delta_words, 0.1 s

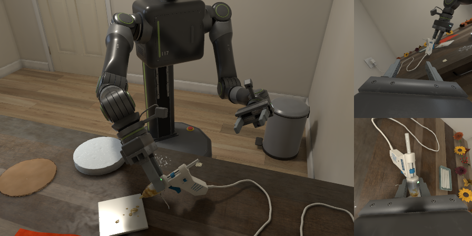R -44 495 500, 48 73 -49, -13 -49 -86, 30. L 207 477 716, -39 -11 -92, -80 53 27, 68. Camera 566, -1 53 85, 100 1 0

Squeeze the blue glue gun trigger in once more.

R left 11 down 11 near 11 ccw 2 close 30 L right 0 tipaway 0
